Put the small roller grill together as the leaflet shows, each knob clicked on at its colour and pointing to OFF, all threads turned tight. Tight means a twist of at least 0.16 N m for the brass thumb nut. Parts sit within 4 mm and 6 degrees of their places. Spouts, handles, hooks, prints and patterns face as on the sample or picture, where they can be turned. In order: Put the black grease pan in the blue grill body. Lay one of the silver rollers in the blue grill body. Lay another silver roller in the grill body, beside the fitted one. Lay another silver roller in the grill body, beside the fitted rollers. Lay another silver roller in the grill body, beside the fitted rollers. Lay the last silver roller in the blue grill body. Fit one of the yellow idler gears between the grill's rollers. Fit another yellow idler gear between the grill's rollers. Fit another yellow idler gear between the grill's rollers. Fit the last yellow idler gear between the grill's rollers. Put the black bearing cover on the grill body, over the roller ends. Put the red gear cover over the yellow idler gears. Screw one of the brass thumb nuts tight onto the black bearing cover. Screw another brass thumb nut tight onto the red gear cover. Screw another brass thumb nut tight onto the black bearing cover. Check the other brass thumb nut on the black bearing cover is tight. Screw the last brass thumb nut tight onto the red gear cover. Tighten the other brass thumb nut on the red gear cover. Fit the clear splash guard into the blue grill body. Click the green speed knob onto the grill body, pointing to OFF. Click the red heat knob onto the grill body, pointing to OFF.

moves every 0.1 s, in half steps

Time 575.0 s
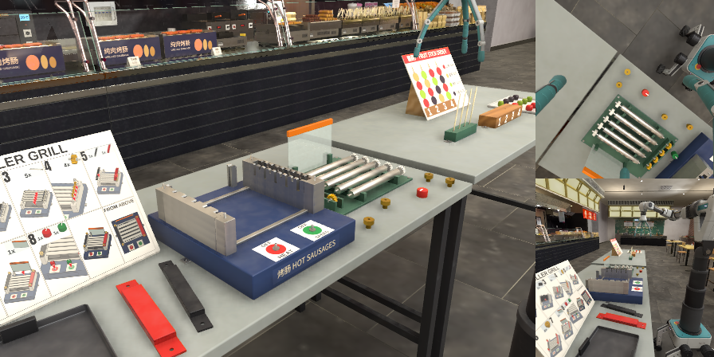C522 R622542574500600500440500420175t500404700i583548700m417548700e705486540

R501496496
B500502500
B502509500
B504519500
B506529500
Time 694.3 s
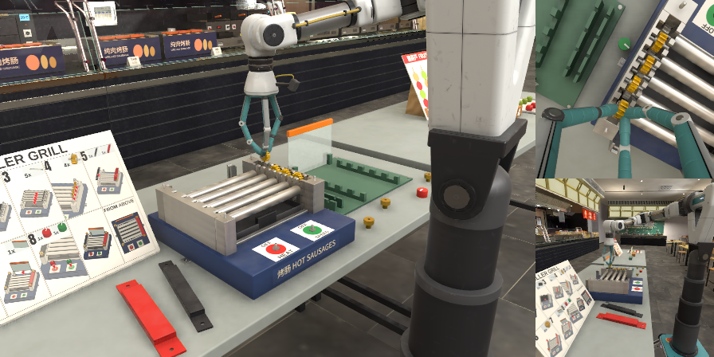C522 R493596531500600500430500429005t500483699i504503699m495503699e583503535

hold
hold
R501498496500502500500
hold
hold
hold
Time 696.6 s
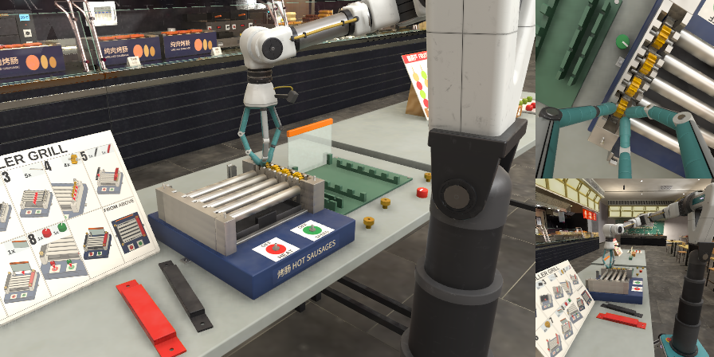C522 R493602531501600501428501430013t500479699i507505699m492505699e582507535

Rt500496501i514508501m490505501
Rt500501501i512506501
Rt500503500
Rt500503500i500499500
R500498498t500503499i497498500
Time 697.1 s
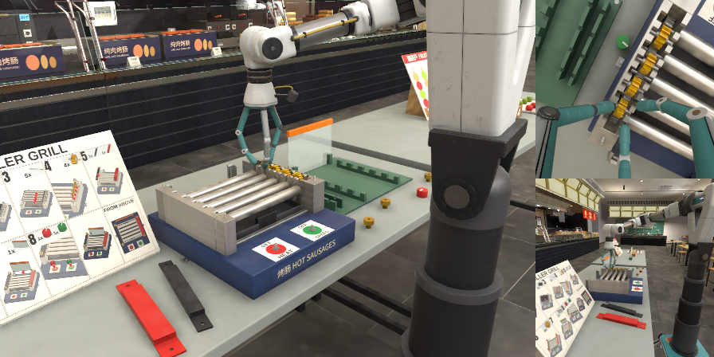C522 R493602531501600501428501430033t500477700i522512700m482510700e581507535

R502496498t500502500i496498500
Rt500502500
Rt500501500
R502496498
hold
hold
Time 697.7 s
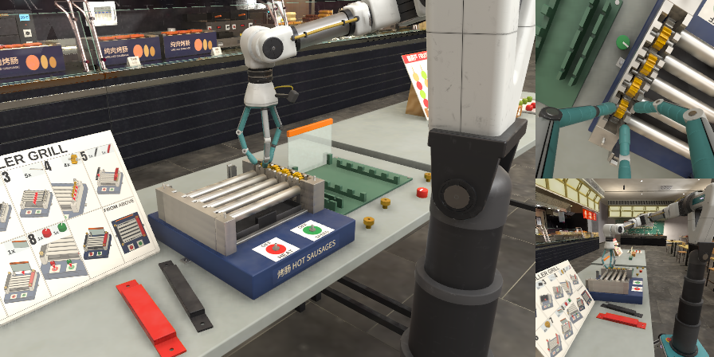C522 R493602531501600501428501430029t500479699i518510700m482510700e582507535

R501472496t500494500i505503500m495503500
R497446490t500489500i509505500m491505500
R485426462500502500500
R471422429500504500500
R455434389500506500500e447484493
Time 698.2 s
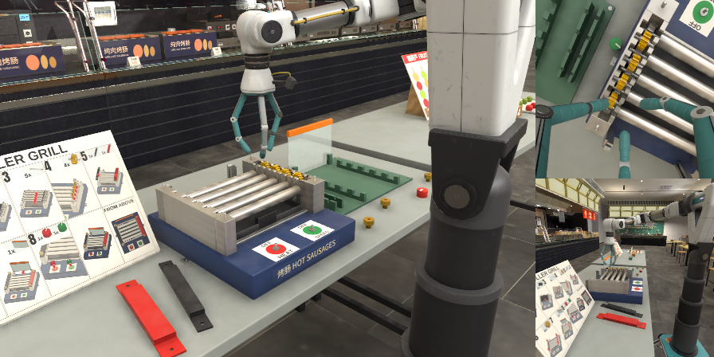C522 R491592525500600501427501431049t500469699i527515700m473515700e581504535

R442450363500508500500e425492486
R437470344500510500500e412498480
R434484337500512500500
R434494335500512500500
R432502335500512500500
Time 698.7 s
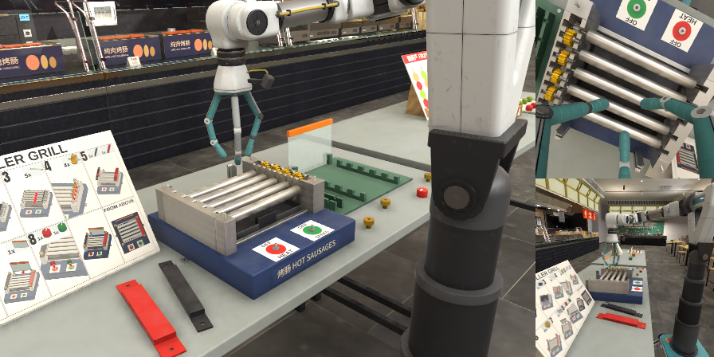C522 R478587496501600501423501437050t500468699i527515700m473515700e564503531

R432508333498512500500
R432516333498512500500e388526436
R434524335498512502500
R433536339500512502500
R437554344500512502500
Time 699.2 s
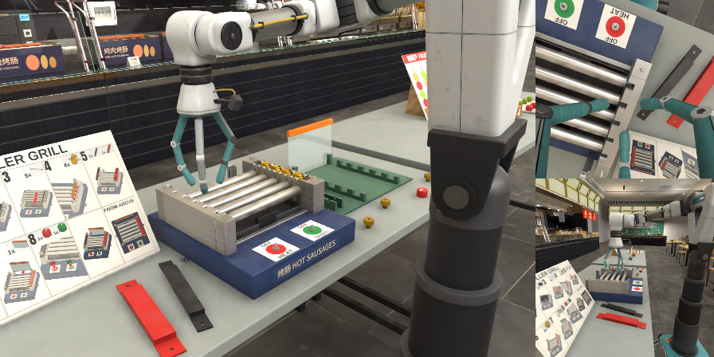C522 R465592465501600500418501443050t500468699i527515700m473516700e541509518

R440572352500512502500
R446594365500512502500
R454614383500512502500e438568405
R466630411500510502500e459572416
R476636438500508502500e478570428
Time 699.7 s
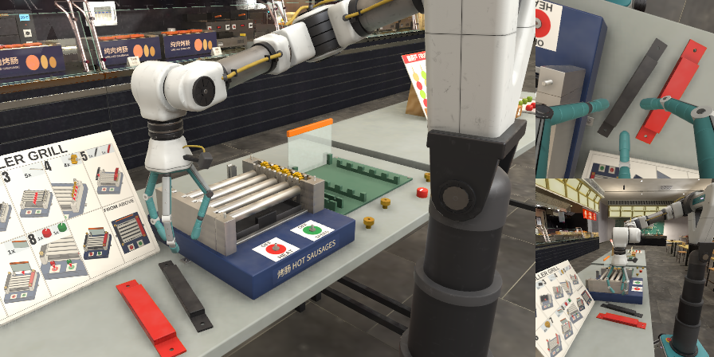C522 R455612441501600500414501450050t500468699i527515700m473516700e526521499

R487618464500506502500
R495592481
R499556490
hold
hold
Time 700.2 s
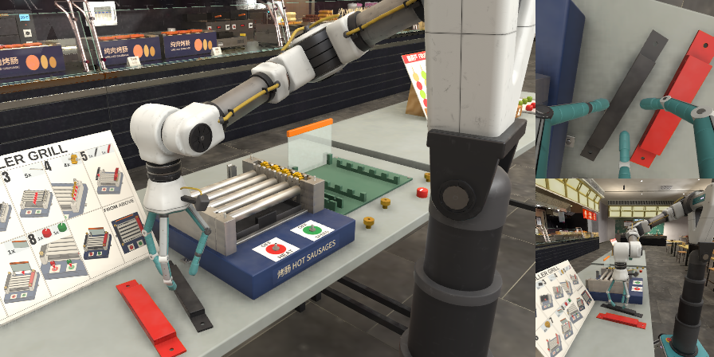C522 R454627438500600500413500452050t500468699i527515700m473516700e525530491

R500502498
R500500498
hold
R500502498
R502516498
R502530498
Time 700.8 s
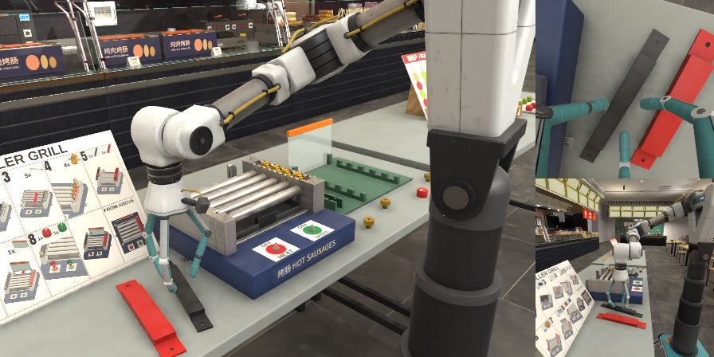C522 R454628438500600500413500452050t500468699i527515700m473516700e525531491

R502540498
R500538498
R500528498
hold
hold
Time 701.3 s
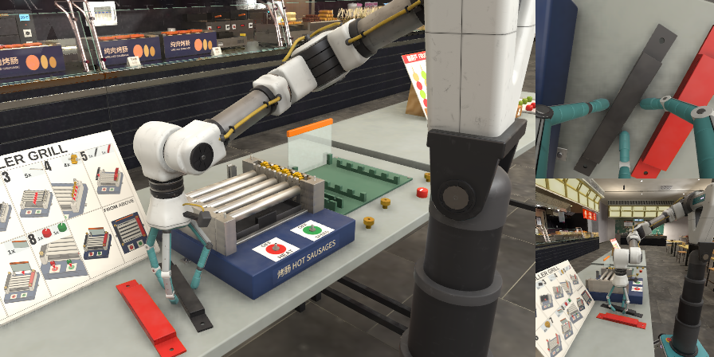C522 R454634438500600500413500451050t500468699i527515700m473516700e526534489

hold
hold
Rt500502500i497499500m503499500
Rt500508500i493496500m508496500
Rt500512500i489494500m511494500
Rt500512500i491494500m510494500
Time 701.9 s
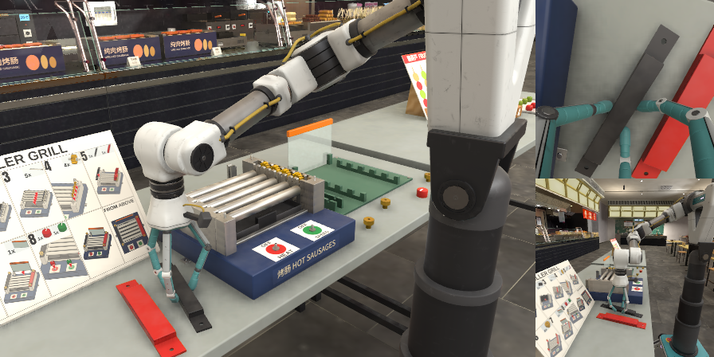C522 R454635438500600500413500451036t500475700i520513700m480513700e526534489

Rt500504499i495496498m505496498
Rt500510496i487490494m512490494
Rt500518493i479485490m521485490
Rt500520493i482486492m518486492
Rt500523493i486486494m515486494
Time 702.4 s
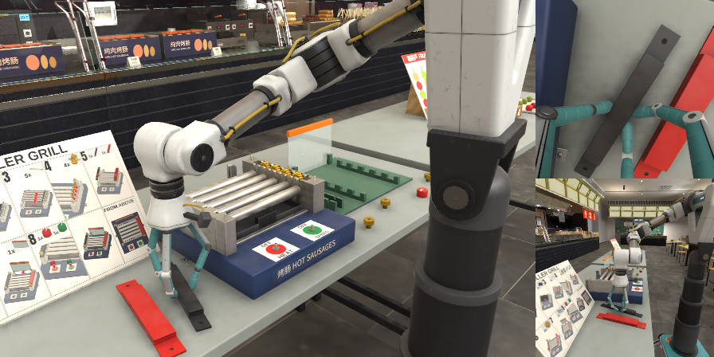C522 R454635438500600500413500452024t500475699i511511697m489511697e526534489

Rt500521494i491485496m509485496
Ri491484496m509484496
Ri485487493m515487493
hold
hold
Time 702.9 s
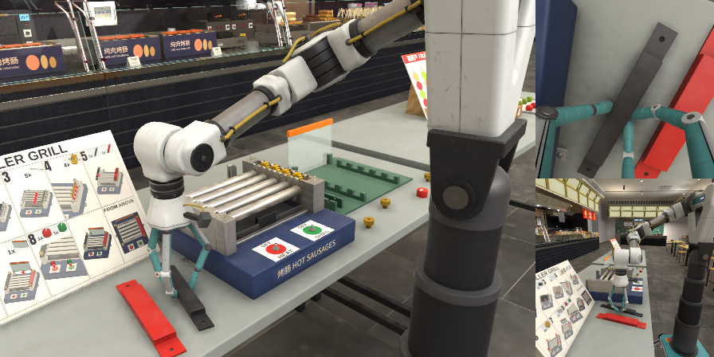C522 R454635438500600500413500451021t500476699i508511696m492511696e526534489

R500480498
R500460498
R500428500500498500500e494462525
R502400502500492500500
R500372514500486500500
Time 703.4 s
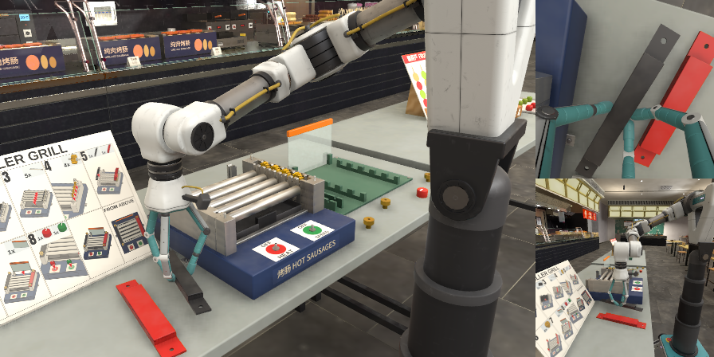C522 R454624439500600500414500450021t500476699i508511696m493511696e525530492

R502354531500482500500
R505350555500478500500
R505358577500474500500e521416569
R508380606500474498500e534420573
R507404624500474498500e544430573
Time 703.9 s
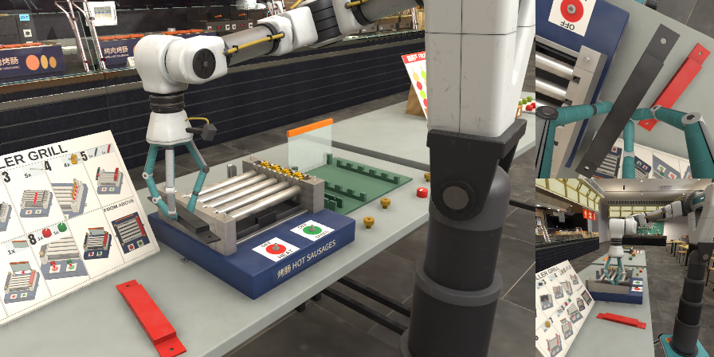C522 R455598453499600500422499437021t500476699i508511696m493511696e528515505

R509436628500478498500e550448565
R506466618500482500500
R506498586500486500500
R503520553
R503524525
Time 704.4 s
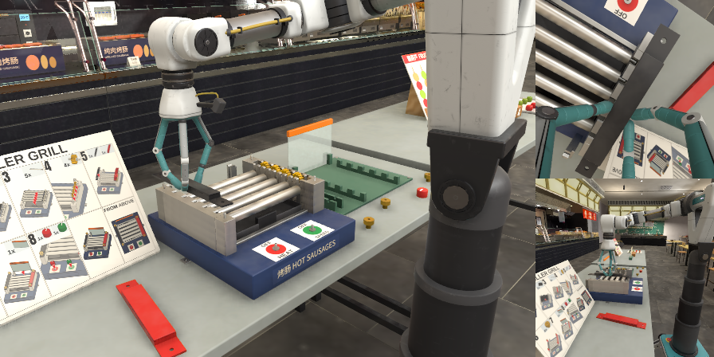C522 R456594472500600499429499429021t500476699i508511696m493511696e536509514

R501516508502498498500
R500506502
R500500498502500500500
hold
hold
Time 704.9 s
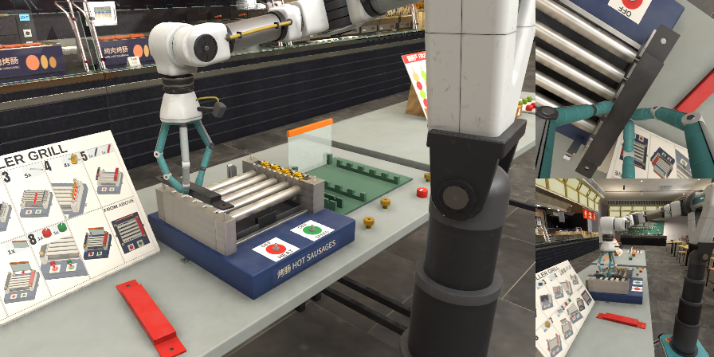C522 R456596473500600500430500429021t500476699i508511696m493511696e537510514

R501506496505500497500
R501514496509502491500
R499520496511502491500
R500524498
R500524498
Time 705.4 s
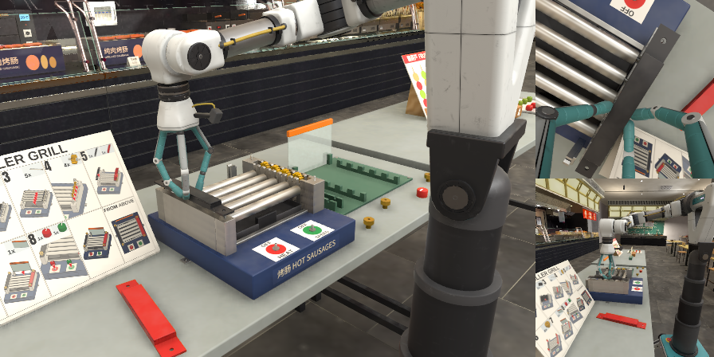C522 R456599473504600505429506430021t500476699i508511696m493511696e533511511

R502524498
R500516498
hold
R501502496
hold
hold
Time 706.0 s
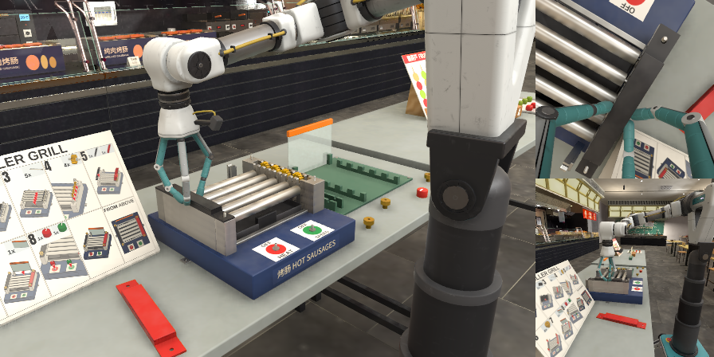C522 R456602473504600505429506430021t500476699i508511696m493511696e533512511

hold
Rt500515496i491490496m509490496
Rt500505499i497496499m503496499
Rt500499500i501500500m499500500
Rt500499500i501501500m499501500
Rt500499500i502501500m498501500
Rt500498500i502501500m498501500
Rt500495500i508503501m492503501
Rt500492500i514504502m486504502
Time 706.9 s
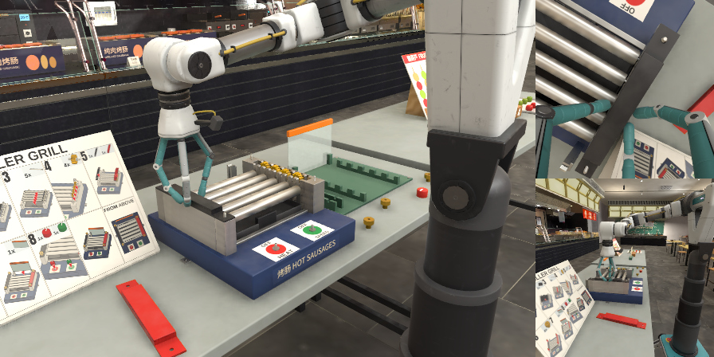C522 R456602473504600505429506430033t500470699i514514697m487514697e533512511

Rt500495500i514503502m486503502
Rt500499500i510501502m490501502
Rt500503500m495500501
Ri502500501
Ri501500500
Rm499500500
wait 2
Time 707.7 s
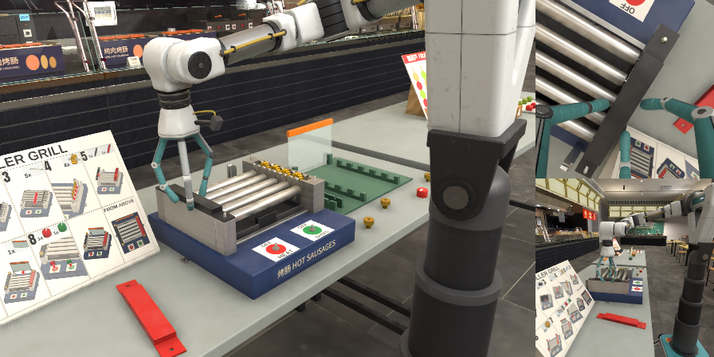C522 R456602473504600505429506430049t500469699i527516699m473516699e533512511

R500474498t500494500i506503500m494503500
R499450494t500493500
R495432479
R488432458498502500500m498501500e479466491
R478456422498504502500i501500500
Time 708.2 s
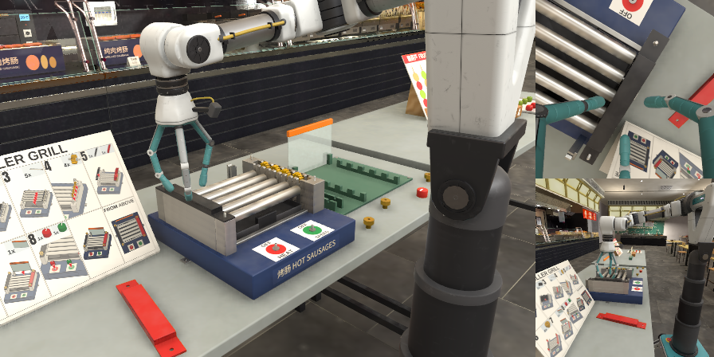C522 R455594471504600505429506430062t500462699i532519699m468519699e532509511

R467488390498506502500
R462522368498508502500
R457546357498508502500
R457564355497508504500
R457576357495508503500e444548395
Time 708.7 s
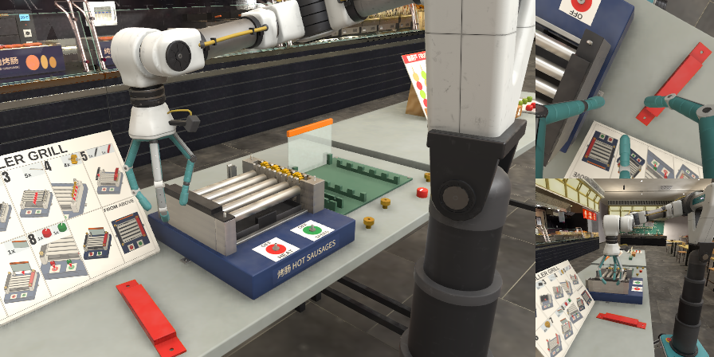C522 R448598447503600503426504433063t500462699i533519699m468519699e521513497

R461586361495508505500
R461596370497508506500
R467606386497508506500
R474610408497508504500
R482598439
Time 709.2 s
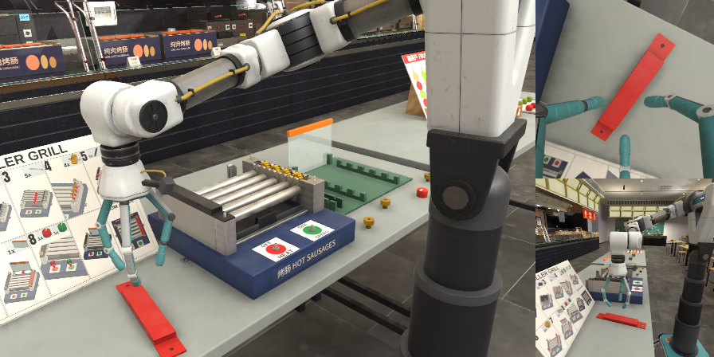C522 R440617423501600501422501437063t500462699i533519699m468519699e513524475

R491580464
R496550483
hold
R500508498500500502500
R502502498
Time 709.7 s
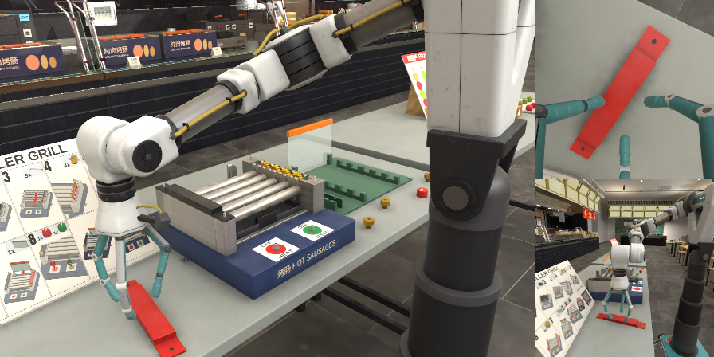C522 R439627419501600500421501438063t500462699i533519699m468519699e513529468

hold
hold
hold
hold
R505514505500506500500
R511530508500512500500e508512503
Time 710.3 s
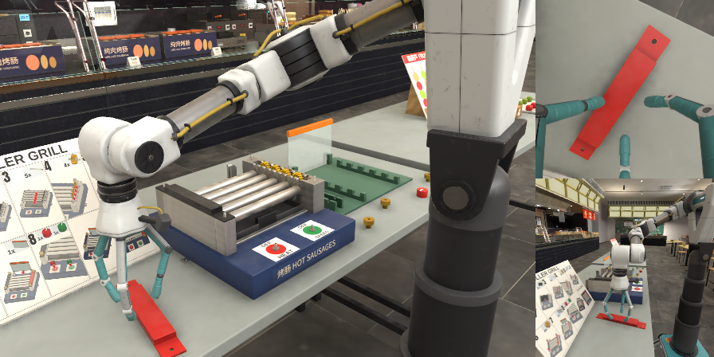C522 R439628419500600500421500439063t500462699i533519699m468519699e513530468

R513540508
R509540505
R506528501
R502516498
hold
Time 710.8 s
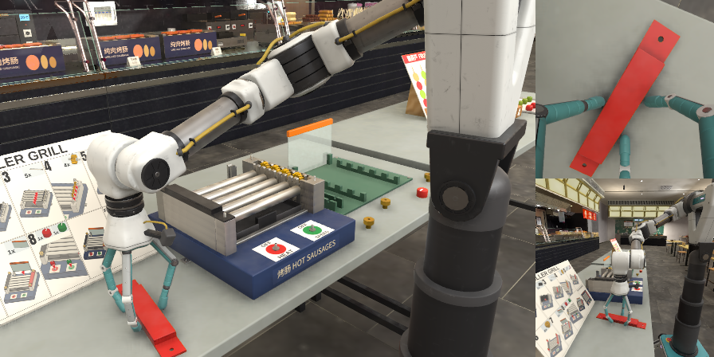C522 R441634420500600500418500442063t500462699i533519699m468519699e514533468

hold
hold
hold
Rt500505500i496498500m504497500
Rt500511500i491495500m509494500
Rt500512500i490494500m510494500
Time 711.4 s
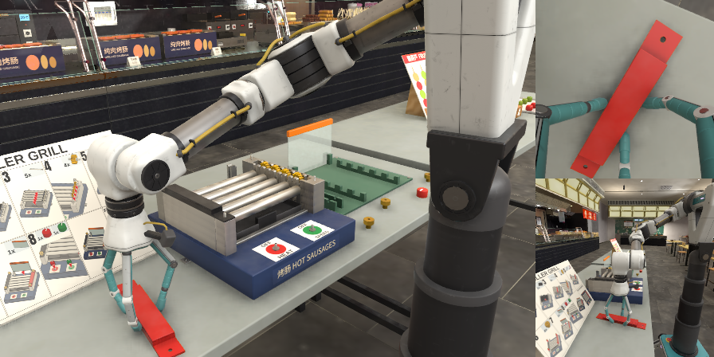C522 R441635420500600500418500442052t500467700i528517699m472516699e514533468

Rt500497500i490494500m499500500
Rt500507498i493494498m508494498
Rt500517495i484488494m518487494
Rt500525493i477485490m527484490
Ri477484491m521486492
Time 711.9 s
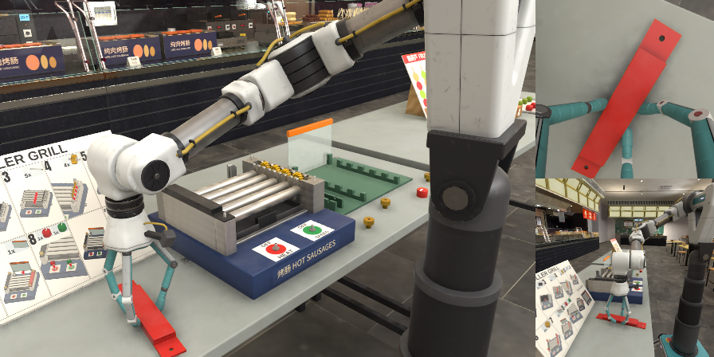C522 R441635420500600500418500442038t500468699i516514697m483515697e514533468

Rt500526493i481483492m517483493
Rt500525494i488483495m510483496
Ri485485494m516485494
hold
hold
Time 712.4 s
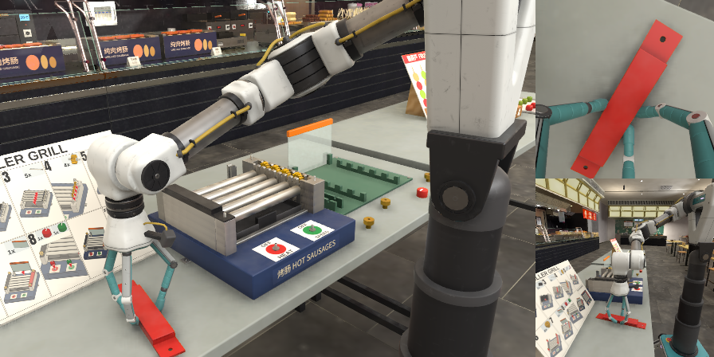C522 R441635420500600500418500442035t500468699i513515697m487515697e514533468

R500480498
R502458498
R502426500
R507400507
R514374518500498500500e497440564
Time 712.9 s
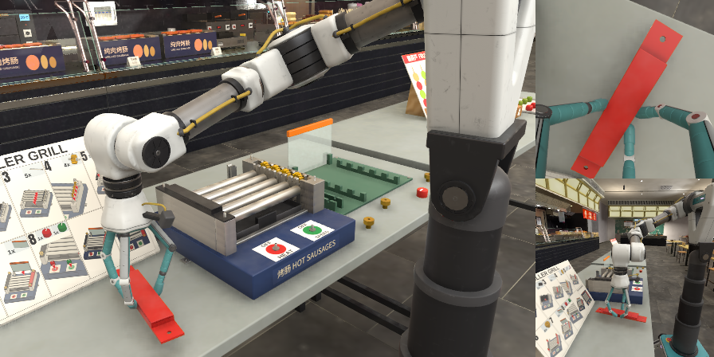C522 R441624421500600500418500442034t500468699i513515697m487515697e514529472

R524356534500496500500i486484493m514483493e503428581
R537354556500494500500e517426599
R550362576500494500500e531430609
R563380598500494498500
R573398613500494498500
